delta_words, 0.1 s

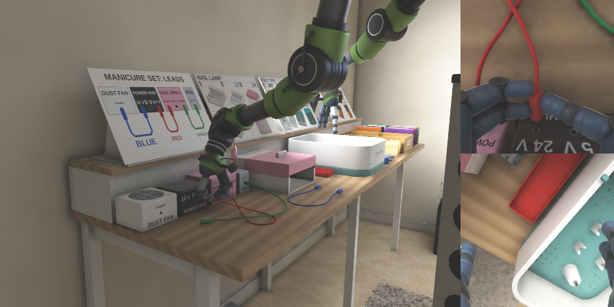R 407 151 1493, -3 100 4, -10 -5 99, 126, tips 0 -75 146, 12 74 147, -12 74 147. L -46 325 1024, 4 100 5, -67 7 -74, 5, tips 0 11 128, 12 -11 129, -12 -12 130. Base. Camera 355, 0 17 98, 100 0 0

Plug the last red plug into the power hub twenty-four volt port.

R right 0t500500500i500500500m500500500 L left 2 away 1 tipaway 0 close 5t500490494i500508496m500507497 B500500500
